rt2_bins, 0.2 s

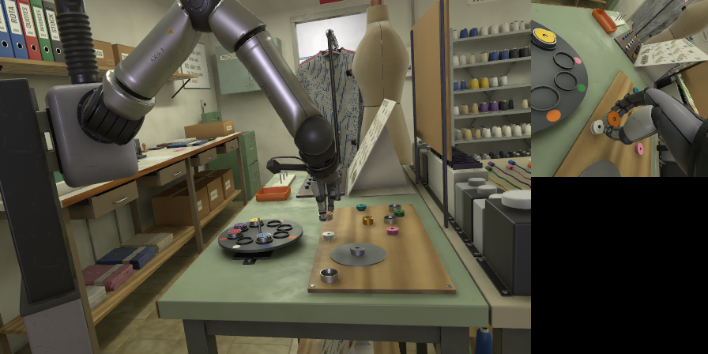R 417 -364 56, 0 0 -100, 78 62 0, 23, tips 12 21 104, 20 56 105, 5 56 105, -8 34 49. Base. Camera -76 -975 304, 49 85 -20, 85 -52 -11

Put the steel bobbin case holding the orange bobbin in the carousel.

0 101 145 128 128 128 131 230 128 128 128 128 128 128 128 128 128 128 129 127 128 128 128
